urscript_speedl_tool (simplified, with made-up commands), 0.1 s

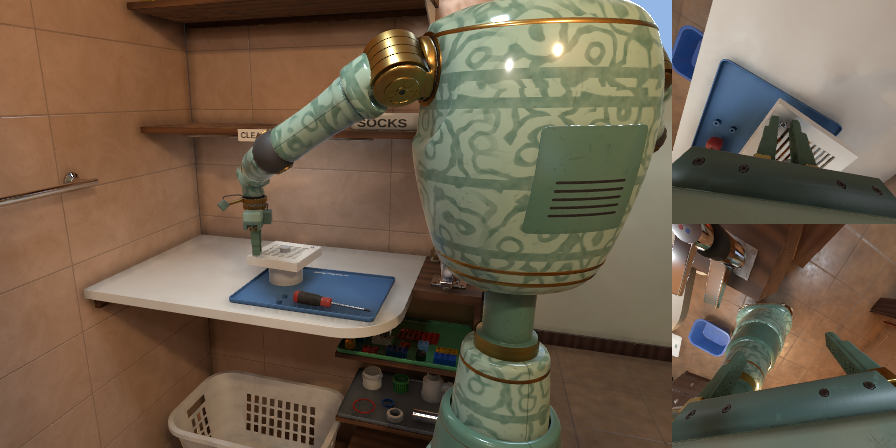R 464 313 1133, 0 100 0, 92 0 40, 110. L -223 408 1250, 0 100 1, 1 -1 100, 16. Base. Camera 514, 0 26 97, 100 0 0

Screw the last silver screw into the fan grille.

right: speedl(in_tool([0.000, 0.000, 0.000, 0.00, 0.00, 0.00]), a=5)
right: rq_move(0)
left: speedl(in_tool([0.000, 0.000, 0.000, -0.01, -0.01, -2.25]), a=5)
left: rq_move(217)
set_base([0.000, 0.000, 0.00])
